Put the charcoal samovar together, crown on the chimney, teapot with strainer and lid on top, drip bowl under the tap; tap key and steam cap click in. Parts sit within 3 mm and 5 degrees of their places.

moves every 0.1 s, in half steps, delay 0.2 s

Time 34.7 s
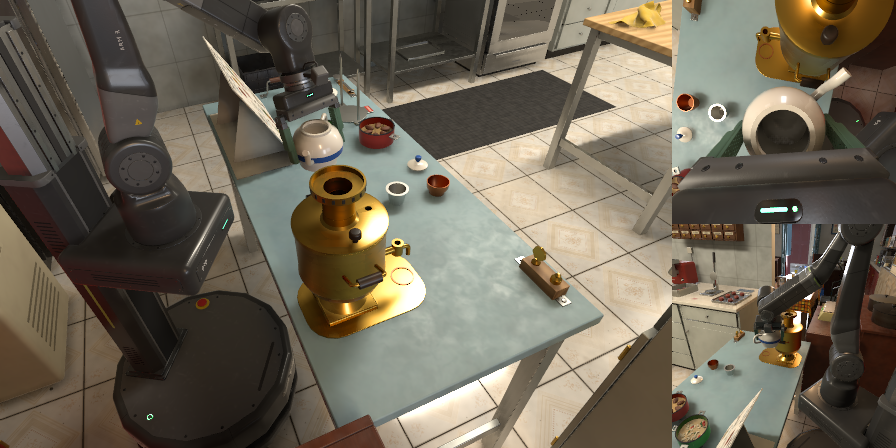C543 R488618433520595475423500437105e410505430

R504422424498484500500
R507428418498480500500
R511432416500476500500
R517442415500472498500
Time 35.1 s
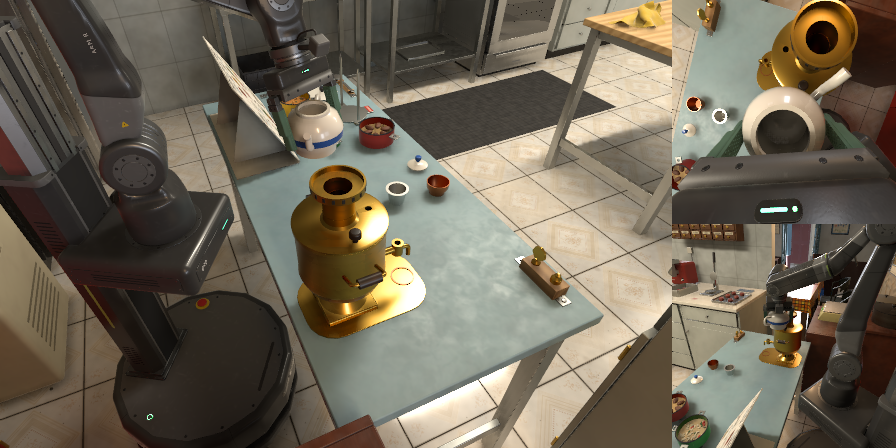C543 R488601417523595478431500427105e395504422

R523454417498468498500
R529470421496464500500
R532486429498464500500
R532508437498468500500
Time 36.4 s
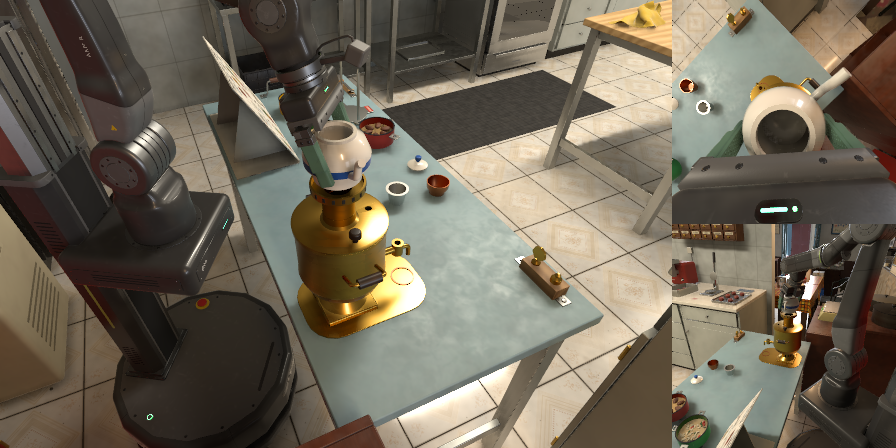C543 R499595386531595490471499404105e402504423

R498498502
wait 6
R500502500
R500506500
R500512500
R498514502
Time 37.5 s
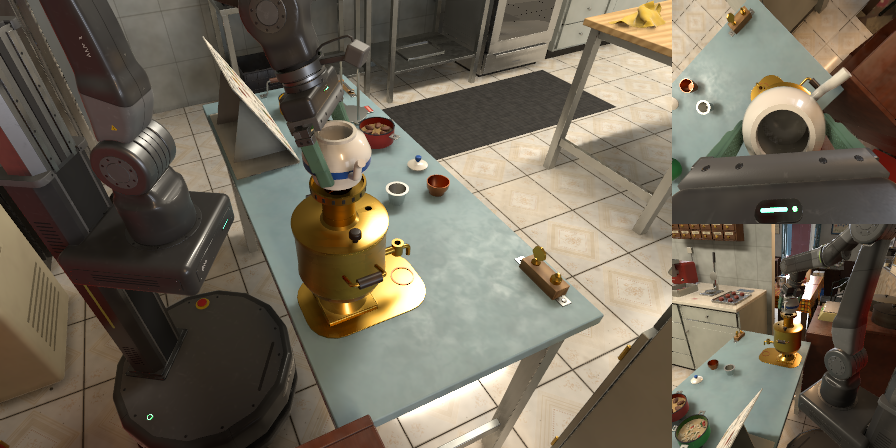C543 R499595386531595490471500404105e402504423

R498514502
R498512500
R500512500
R500508500
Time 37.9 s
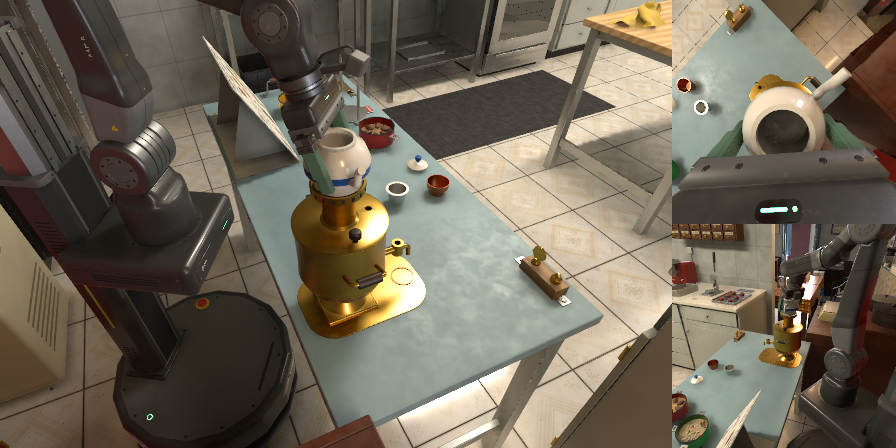C543 R499599387531595490471499404105e403504423

hold
hold
R498502500500500500510
hold
hold
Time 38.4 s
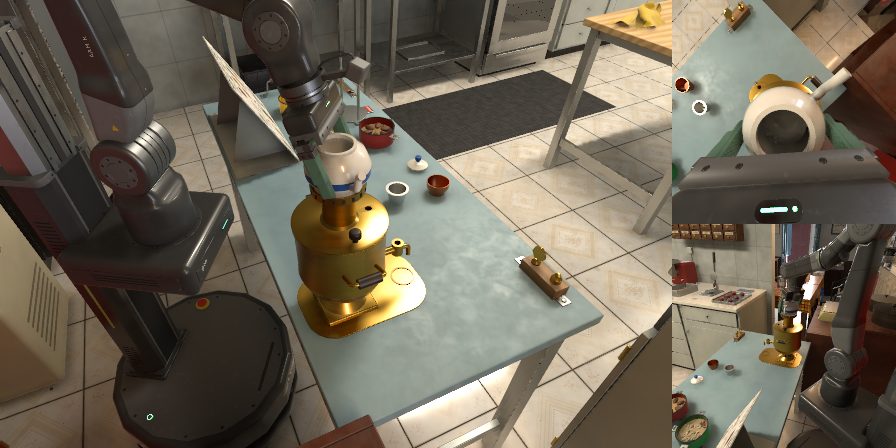C543 R499600387531595490471500404105e404504423

hold
R498492502
R494480504
R488464504
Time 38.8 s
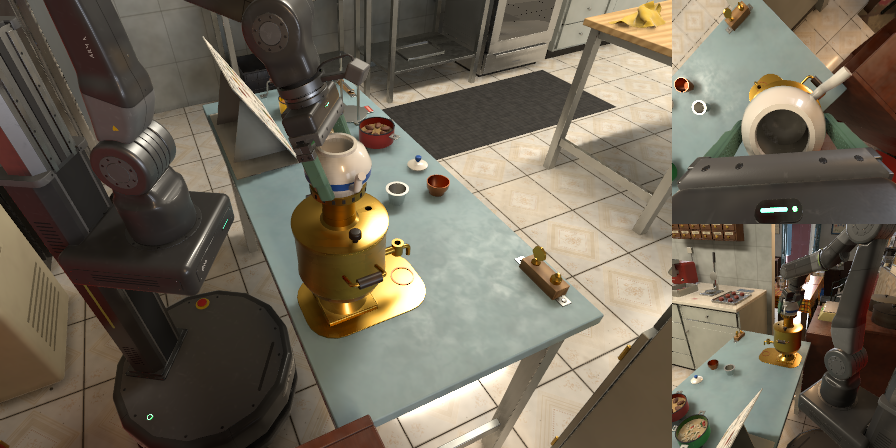C543 R499601386531595490471500404110e404504423

R482446505
R480438507
R480440507
R485446516500494500500
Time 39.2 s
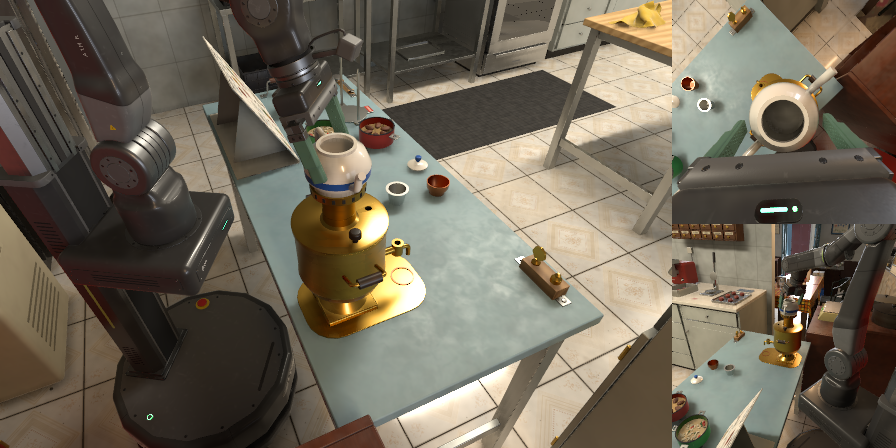C543 R496591387531595490471500404110e398504424

R493450530500484500500
R504458552500472500500
R518466577500458500500
R527488591500452500500
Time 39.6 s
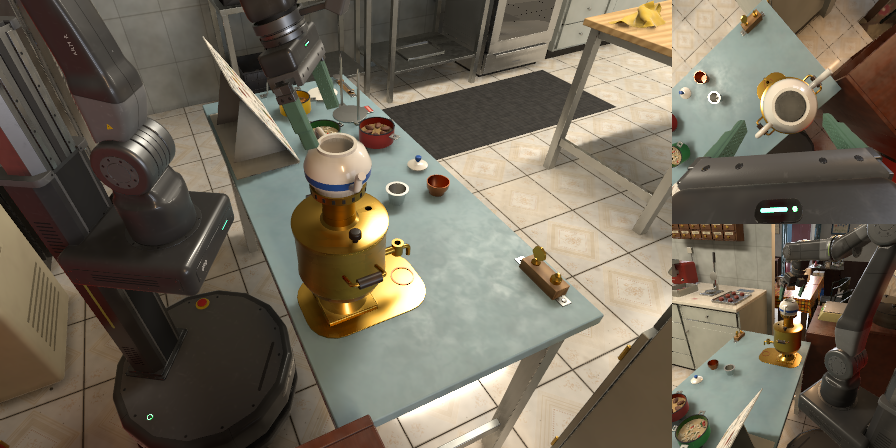C543 R494580392532595493479499402110e390504425

R537516597500452500500
R541548595502456500468
R541574589502464500500
R539594581502474500500
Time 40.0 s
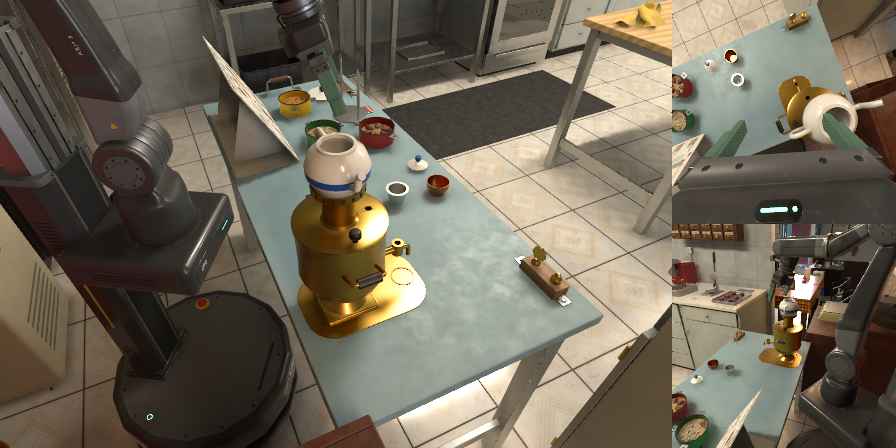C543 R501581415532595505517499402110e393504423

R538602573502482500500
R538606567502486500500
R538608565502486498500
R538610563500486498500
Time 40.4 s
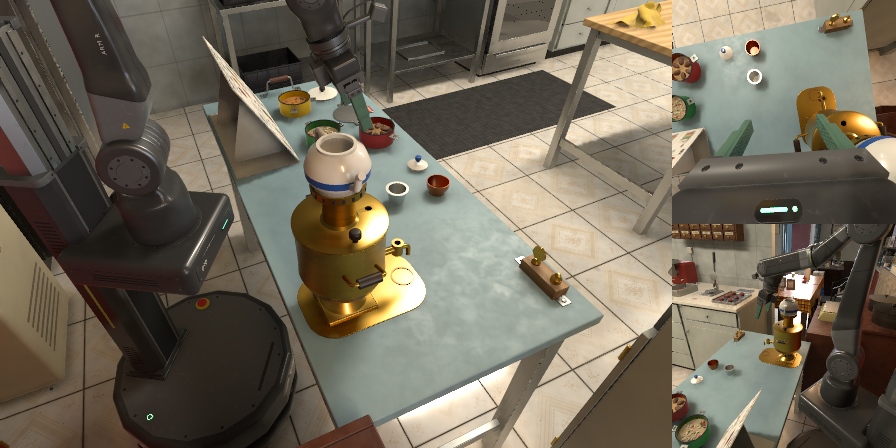C543 R510603431530595510533500406078e410505426

R538610561500486500500
R540608561502484500500
R542606561502482498500
R542606561500482498500
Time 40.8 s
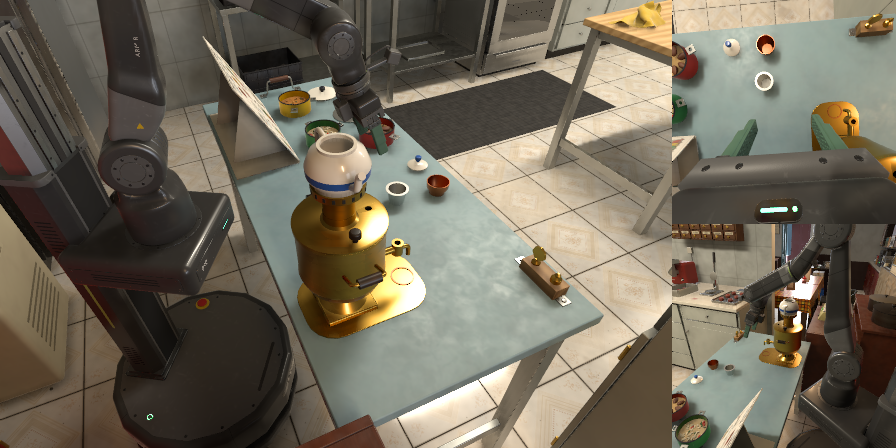C543 R517623443529595513542500409078e426508431

R542606561500482500500
R540600557502482500500
R534586549502484498500
R525566535502488498500
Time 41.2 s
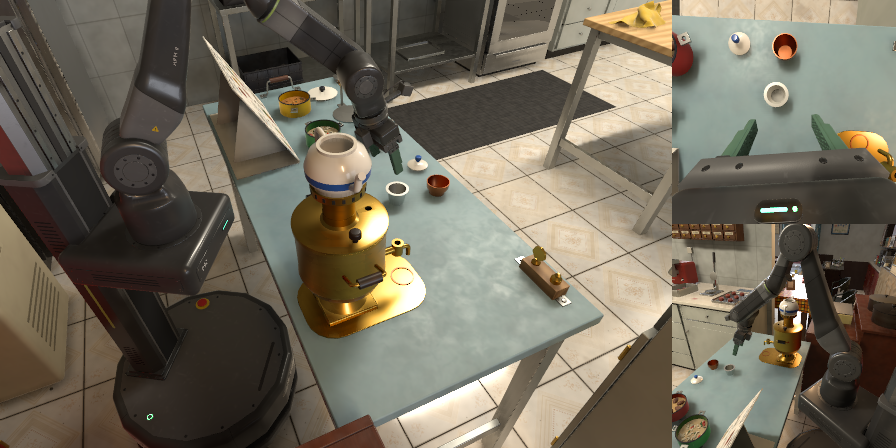C543 R527646457527595517554500416078e449517441

R515544521
R508522508500498500500
R502508502500498500500
R498500500
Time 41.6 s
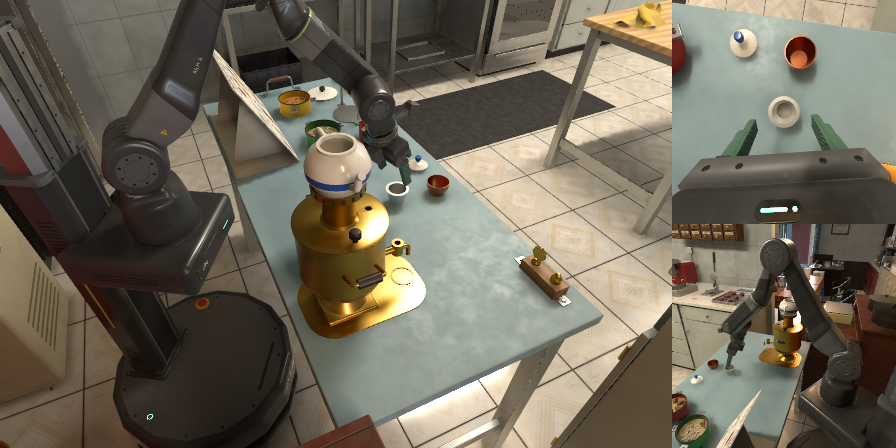C543 R532659464526595520560500420078e463528448

hold
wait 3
R498498496
hold
R496498498
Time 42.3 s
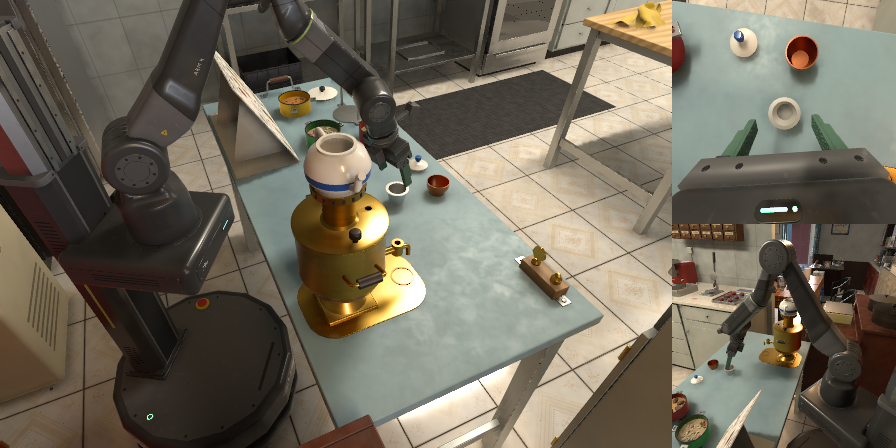C543 R532659464526595520561500421078e463528449

hold
hold
hold
hold
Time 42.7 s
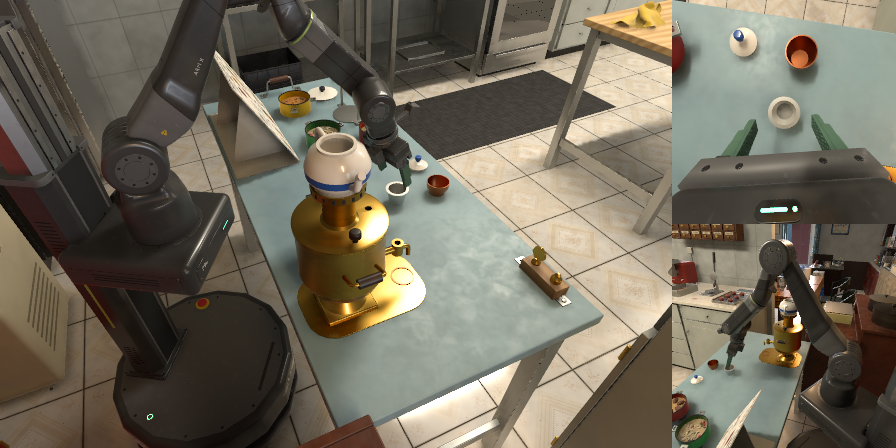C543 R532659464526595520561500421078e463528448

hold
R502510502
R504524504
R508538506
R510542508
R510538508
R506528506
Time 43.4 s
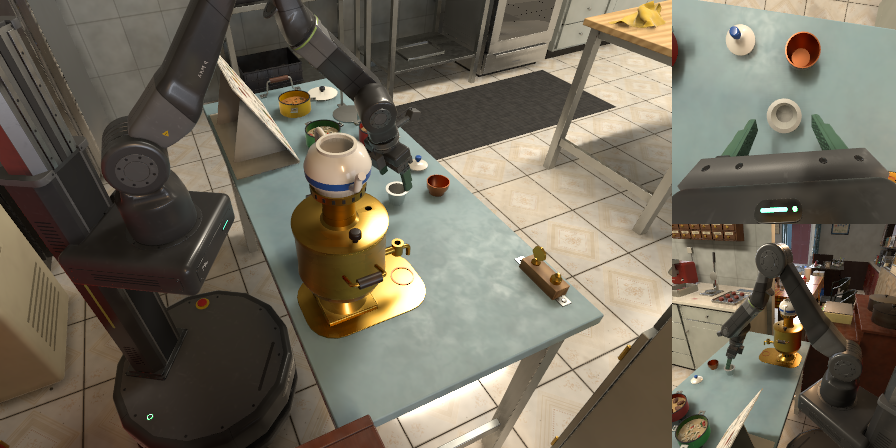C543 R533664465526595520561500421078e466531450

R502514502
hold
hold
R498496500500500498474
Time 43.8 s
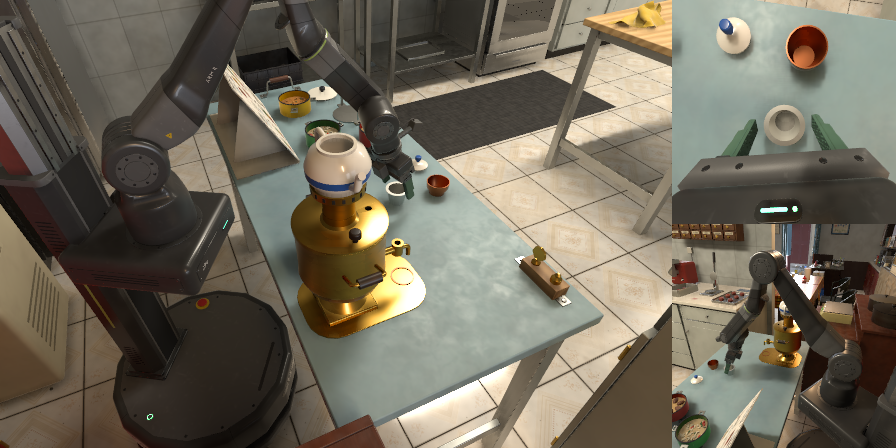C543 R535671467525595520561500421078e471536452

R498498500
hold
hold
hold
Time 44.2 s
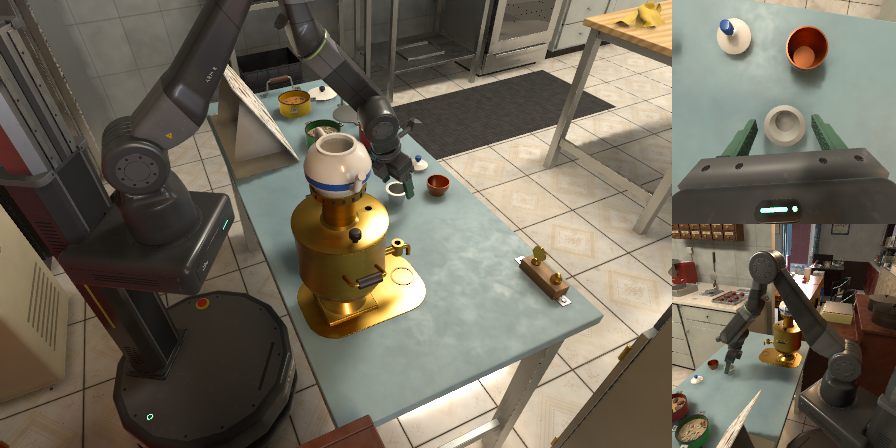C543 R535671467526594520561500421078e471536452

hold
hold
R498498498500500500494
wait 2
R500486500
R498472498
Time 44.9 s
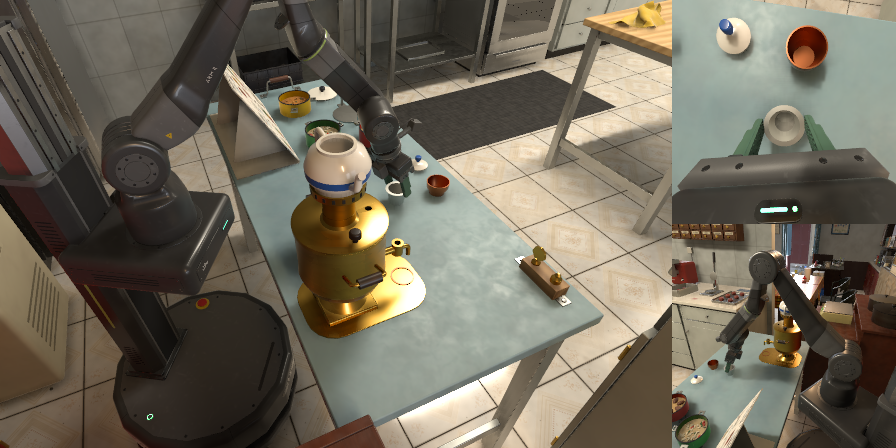C543 R535671467526594520561500421057e471536452

R486458492500494500500
R476444485500490500500
R469420475500490500500
R463400465
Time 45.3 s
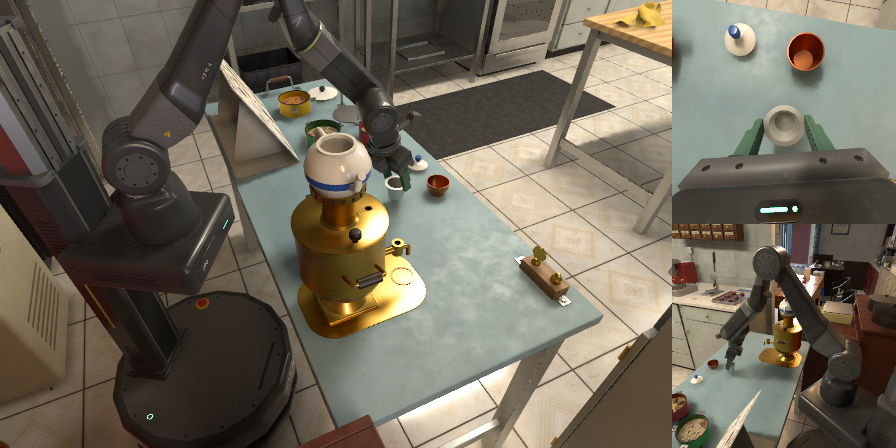C543 R533664466526594520563500422057e468533451

R461390455500504502500
R466386451500514502500
R472384447500524500500
R476384443500530500500
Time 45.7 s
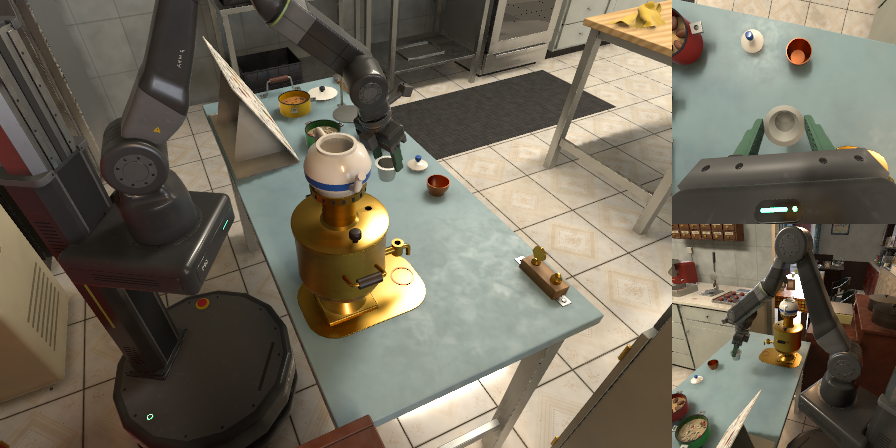C543 R525640457526594520562500422057e447516440

R476384439500536500500
R478386435500538500500
R476390431498538500500
R474394427498538502500
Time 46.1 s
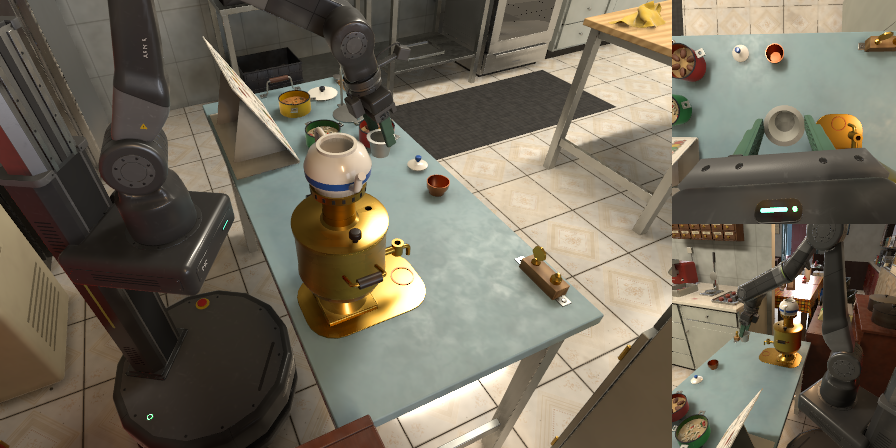C543 R521618445530594515544500410057e431509433

R473398421500536500500
R471402415500534500500
R469406411500532500500
R467412407498530502500
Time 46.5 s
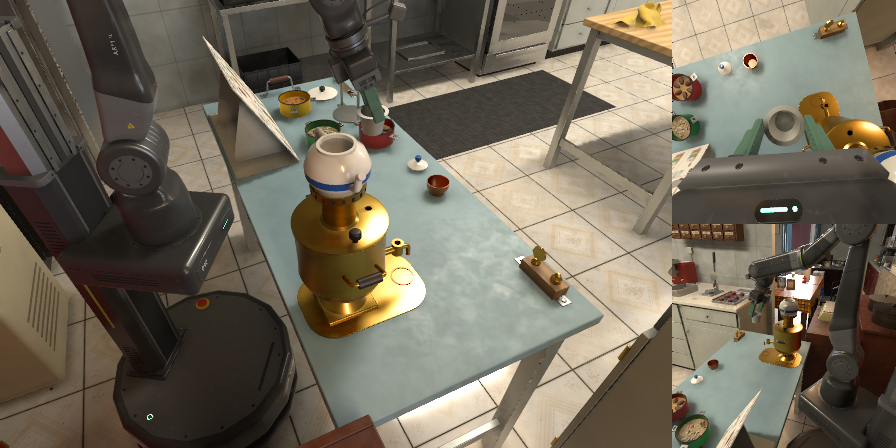C543 R515595429533594506518500402057e412505426

R465416403498530502500
R465422401500530500500
R463438399500530500500
R463458401498530500500
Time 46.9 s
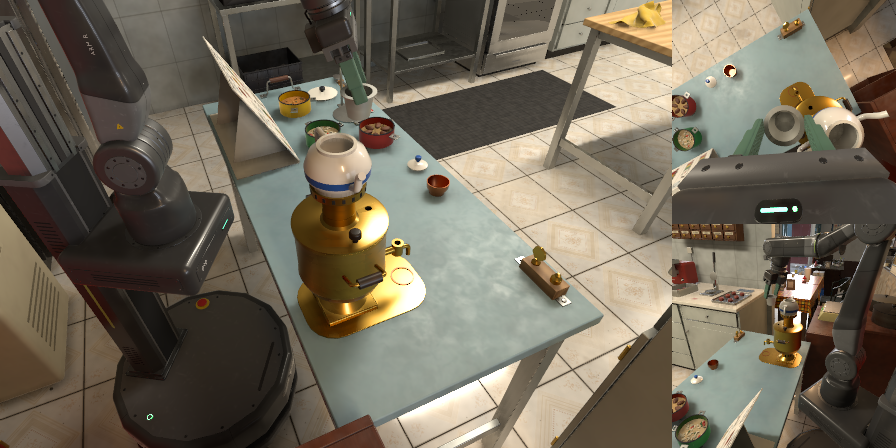C543 R508576409533594499496500400057e400504424

R471486417498528500500
R478510437498522502500
R487522464498514502500
R494524486
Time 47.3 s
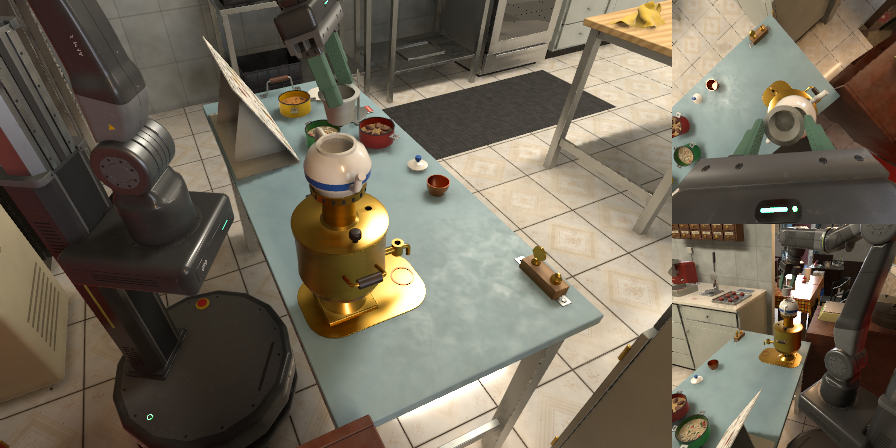C543 R500569390532594492475500403057e395504424

R498514496
hold
hold
hold
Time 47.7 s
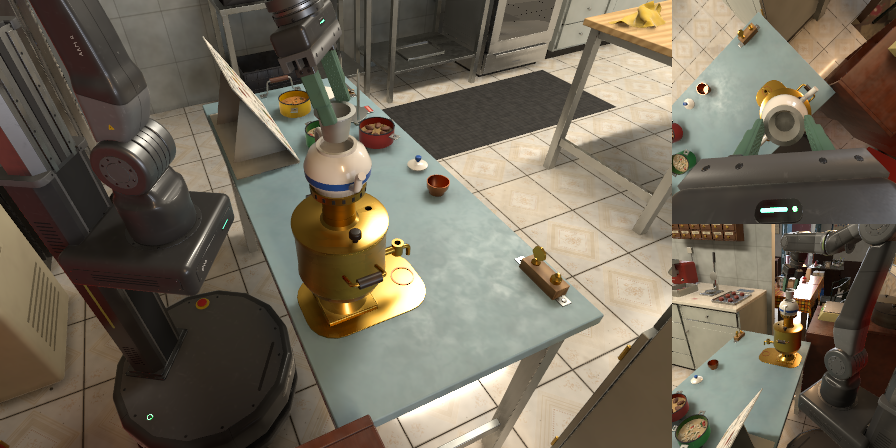C543 R499573386531595490472500404057e395504424

hold
hold
R500500502
R502500502
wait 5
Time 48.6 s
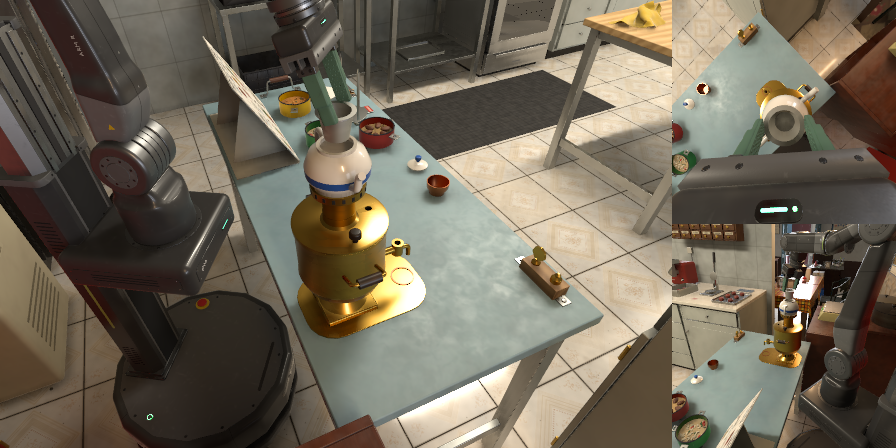C543 R499573387531595490472500404057e396504424

hold
R498508500
R496518500
R498530500
R500538500500500498500
R500540500
R498534500
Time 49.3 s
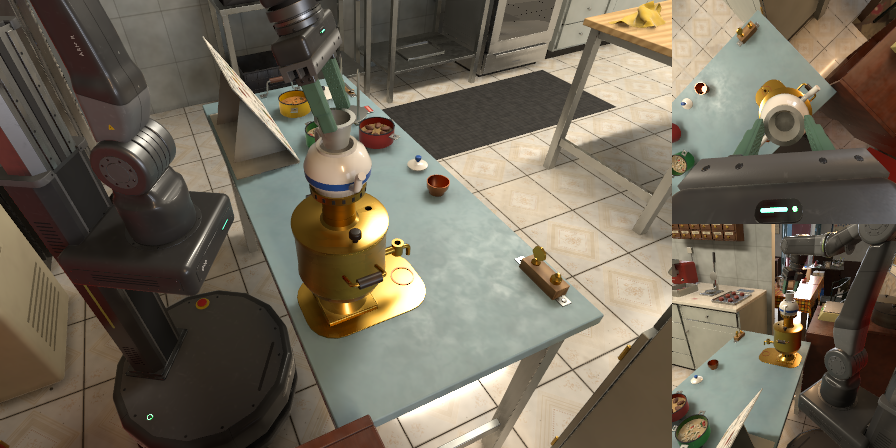C543 R499577386531595490472500404057e396504424

R498524500
R498512500
R500504500
hold
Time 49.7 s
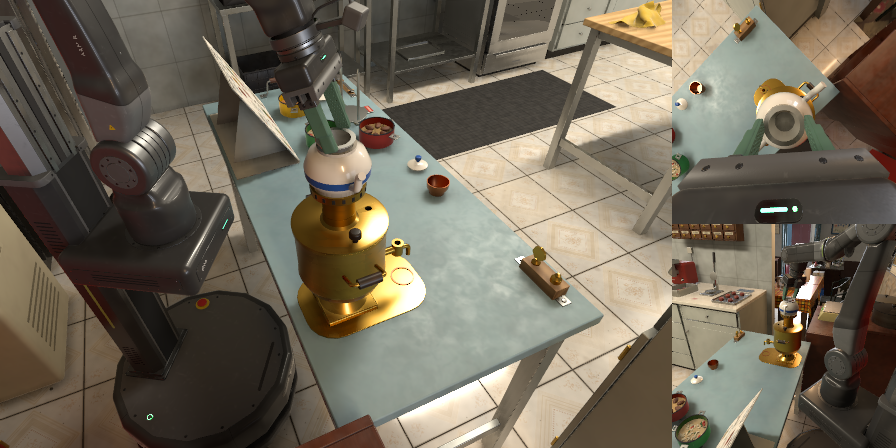C543 R499585386532594490472500404057e397504424

hold
R500500500500500500513
hold
hold
hold
